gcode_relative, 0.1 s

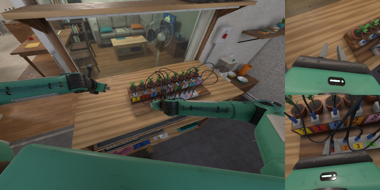R 546 -35 67, 66 32 -68, 43 -90 0, 11. L 542 299 170, 65 -13 -75, -20 -98 0, 31. Base. Head 6 49. Camera 128 10 605, 65 7 -75, 11 -99 0

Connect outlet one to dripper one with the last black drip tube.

T1 G91 G1 X0.2 Y0.9 Z4.8 A0.0 B0.0 C0.0 S0.3
